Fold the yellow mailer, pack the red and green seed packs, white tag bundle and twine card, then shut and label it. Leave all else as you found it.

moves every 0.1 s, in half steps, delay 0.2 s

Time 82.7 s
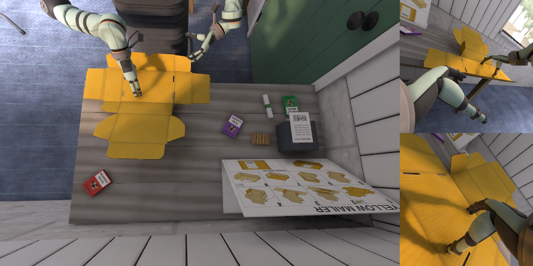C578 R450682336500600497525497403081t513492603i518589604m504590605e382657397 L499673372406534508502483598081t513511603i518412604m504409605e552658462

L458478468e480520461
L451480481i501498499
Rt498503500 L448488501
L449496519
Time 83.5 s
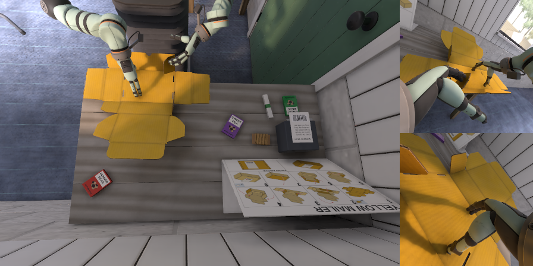C578 R450682336500600497525497403081t513492603i518589604m504590605e382657397 L481669368406534507501483599081t513511603i518410604m503409605e542664458

L487518519
Lm500502500
L498500502m499503500
hold
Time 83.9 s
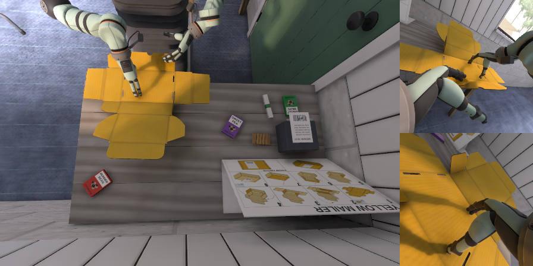C578 R450682336500600497525497403081t513492603i518589604m504590605e382657397 L477673372406534507501483599081t513511603i518410604m504409605e538663463

Lm499503501
Lm499503501
hold
Lm499503501
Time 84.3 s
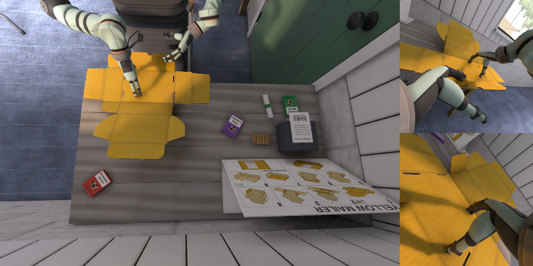C578 R450682336500600497525497403081t513492603i518589604m504590605e382657397 L477673372406534507502483599081t513511603i518410604m504409605e538663463

hold
Lm499503500
Lm499503500
Rm501486502 L500496498
L505466486
L514428471
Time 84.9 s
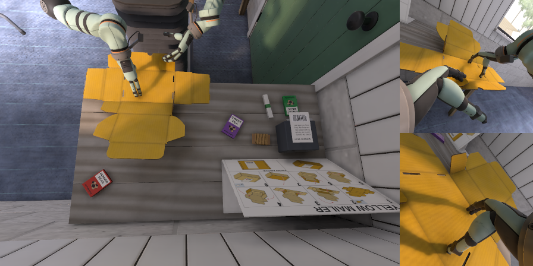C578 R450682336500600497525497403081t513492603i518589604m504590605e382657397 L477673372406534507502483599081t513511603i518410604m504411605e538663463

L532418466e541504446
L552428469m500499500e553494451
Rm502486502 L573458478m501498500e563482475
L591488487e564472501
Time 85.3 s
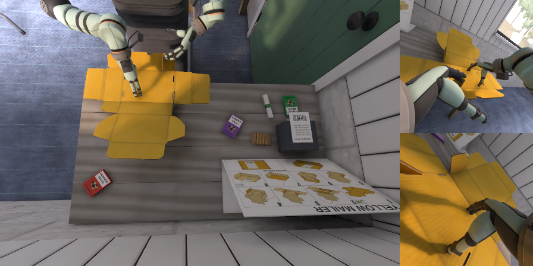C578 R450682336501600497525497403081t513492603i518589604m503590605e382657397 L483659366406534508502483598081t513511603i518410604m503412605e547663452

L600502493e559468515
L600506493e551468515
L600506493e543470512
L600508493e536474508
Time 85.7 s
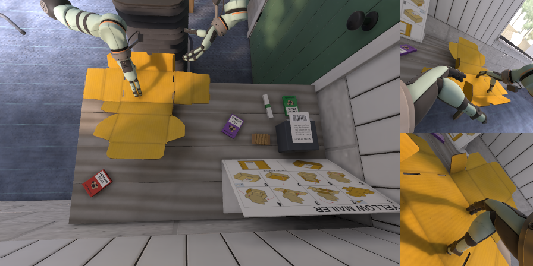C578 R450682336500600497525497403081t513492603i518589604m503590605e382657397 L507657363406534508502483598081t513511603i518410604m504411605e560656453

L590526491e520484503
L574550490e504498496
L555572489e489510491
L538588490e477520485
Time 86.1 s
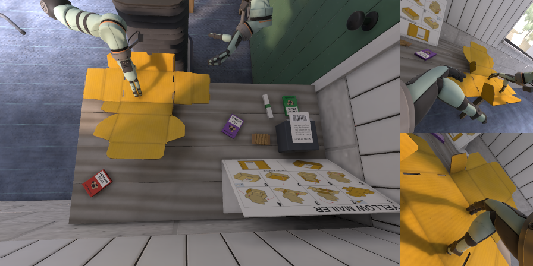C578 R450682336500600497525497403081t513492603i518589604m503590605e382657397 L525661362406534508502483599081t513511603i518410604m504411605e565653454

L520594491
L503592490
L466562494
L424522500
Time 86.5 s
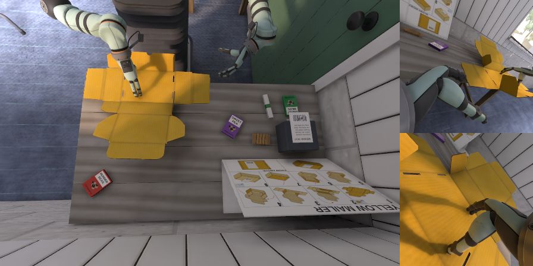C578 R450682336500600497525497403081t513492603i518589604m503590605e382657397 L533681359406533508502483599081t513511603i518410604m504411605e559658449

L438482503
Rt499503500 L476450501e503496510
Rm502487502 L492440500
L490438501
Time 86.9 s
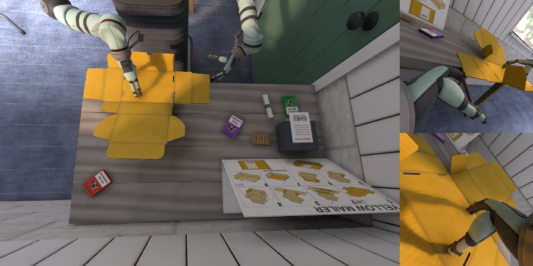C578 R450682336500600497525497403081t513492603i518589604m503590605e382657397 L522684359406534508502483598081t513511603i518410604m504411605e555660451

L486438501
L482438499i500501500
L464434494e511496489
L439426487e505504476
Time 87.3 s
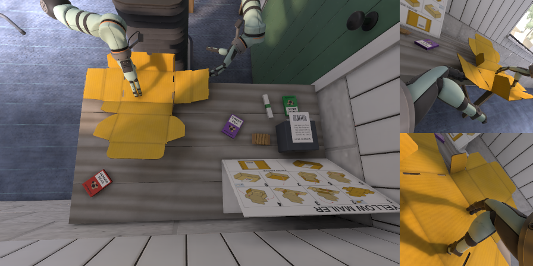C578 R450682336500600497525497403081t513492602i518589604m503590605e382657397 L519670359406534508501482598081t513511603i517411604m504411605e560657451

L423428486e500508466
L415438487e492512458
L409452485i501499500e475518453
L403470485e459524452
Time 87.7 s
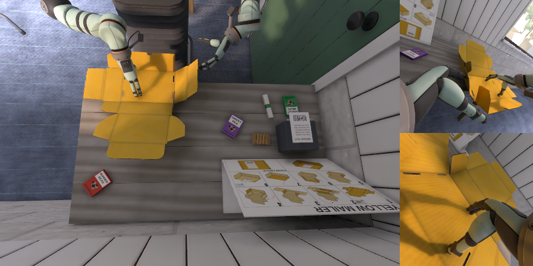C578 R450682336500600497525497403081t513492602i518589604m503590605e382657397 L505656356406534508501482598081t513511603i517412604m504411605e560658444

L401488487i501499499e446528459
L405502489i501501500e436530467
Rt500502500 L413516489i500500501
L421528490
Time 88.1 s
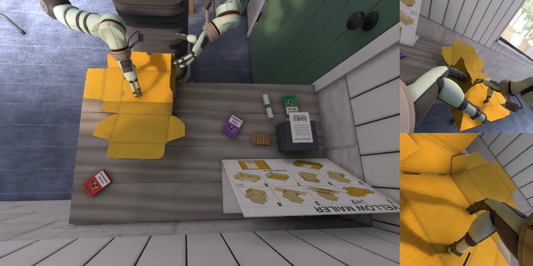C578 R450682336500600497525497403081t513492602i518589604m503590605e382657397 L484651353406534508502483598081t513511603i518411604m504411605e549664435

L438534495i499499500m499499500
L458536500
Rm502487503 L474536501
L482534501
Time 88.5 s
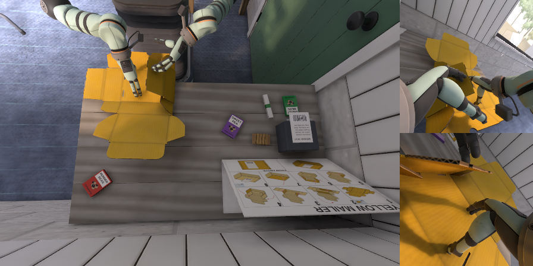C578 R450682336500600497525497403081t513492602i518589604m504590605e382657397 L469657351406534508502483599081t513511603i518411604m504411605e538667434

L484530501
L482524499
L498486500
L518440499
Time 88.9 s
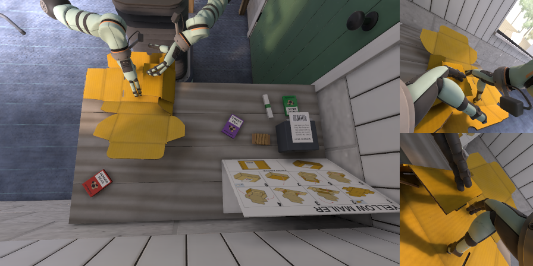C578 R450682336501600497525497403081t513492602i518589604m504590605e381657397 L464665352406534507502483599081t513511603i517410604m504410605e534668436

L518434497497504488500
R498512502 L506452494493508476500
R496482504508500498500m502486502 L500464492492508470500
R492444504508500494500 L498466492492510466500
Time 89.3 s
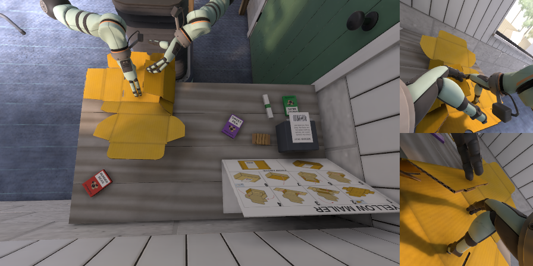C578 R450682336500600497525497403081t513493602i518589604m504590606e382657397 L467654351410543509503485599081t513511603i517410604m503410605e539667428

R482426509507504484500t499497501m500501499 L496466492490510466500
R471434518511508473500t500496501m498510498 L495468490490510466500
R457450526510510469500m498512498 L497478486490510466500
R448464531508510468500 L497488478490510468500m501500500
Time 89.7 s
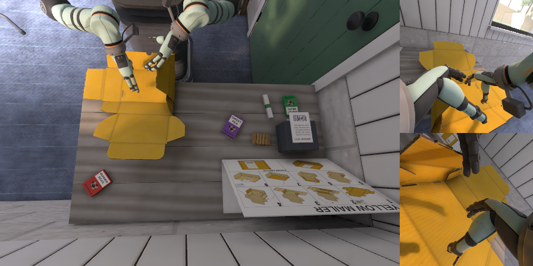C578 R448670338510599502523499403080t513492603i518589604m505579607e380657398 L467649349422562511506490599081t513511603i517410604m503410605e542662411

R446472533508510466500 L497498474490510468500
R446474533510510465500 L499504476492508466500
R446474535510510465500 L499508478492508466500
R446476535508510468500 L497512480490510466500
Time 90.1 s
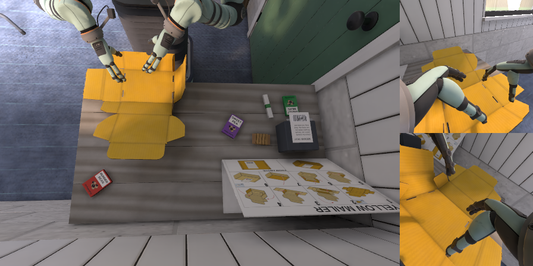C578 R436662345539592507514501401081t513489603i518589604m504589605e368658410 L467648343444582511512495599081t513511603i517410604m504410605e543655397

R446480537508510468500 L497514482490510466500
R448486541510510465500 L497516486490510468500
R452498545510508465500 L497520490490510468500
R455510549508508468500 L498522492490508466500
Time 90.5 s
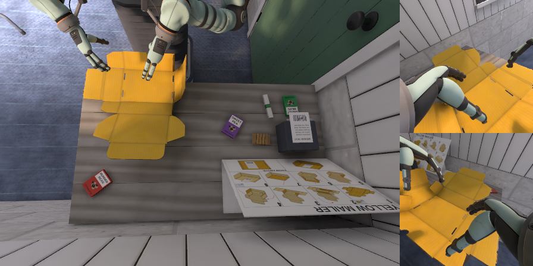C578 R426657352559580509508505400081t513489603i518589604m504589605e359656428 L467652339465593508518498598081t513511603i517410604m504410605e541650389

R459518552508510468500 L498522496490508466500
R463522554508510466500e520496607 L496526498490510468500
R465526552508510466500e529496601 L498544500493508476500
R471534550510510467500e533492588 L500566502497504486500
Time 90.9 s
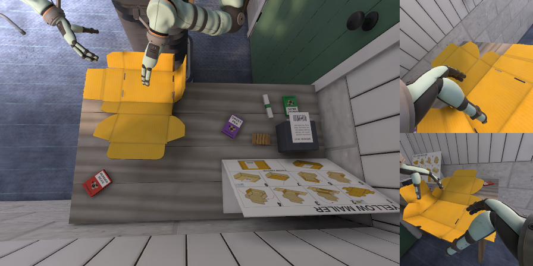C578 R417659363579561508503510401081t513489603i518589604m504589605e359655452 L467658337490599502525500597081t513511603i517410604m504410605e538647385

R484546545508510468500e542496572 L502584502
R500556540506508472500e551502557 L502592502498500498500
R514568535505504482500e554508539 L502572502
R520574531504502494500e551510525 L502540502
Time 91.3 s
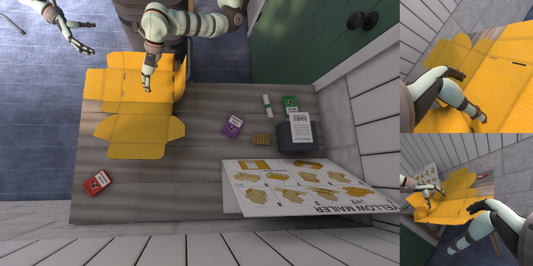C578 R412669374593536504498516401081t513489603i518589604m504589605e369654469 L467677336501600500528500596081t513511603i517411604m504410605e539651389

R517554523 L500520502
R511526511 L500512502
Lm500501501
hold
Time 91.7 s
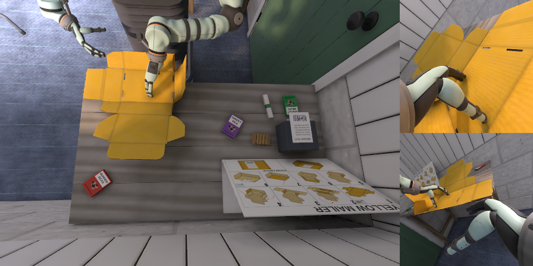C578 R415681379594533504498517402081t513489603i518589604m504589605e377656473 L467682337500600498528502596081t513511603i517411604m503409604e540652391

R500498498
hold
hold
hold
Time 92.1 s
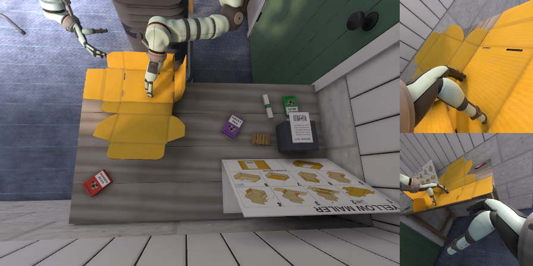C578 R415681379594534504498518402081t513489603i518589604m504589605e377656473 L467682336500600498528502596081t512511603i517411604m503410604e540652391

Lm500501502
R502496498
Lt501499500m500502502
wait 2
Lt501498501
hold
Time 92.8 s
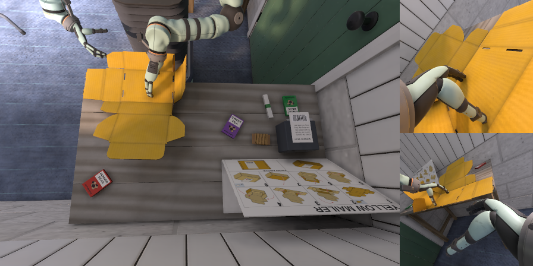C578 R415681379594534504498518402081t513489603i518589604m504589605e377656473 L467682336500600497528503596081t513511603i517411604m503410605e540652391

hold
hold
R536492496
R565484488
R547464471e515518475 Lm501502502
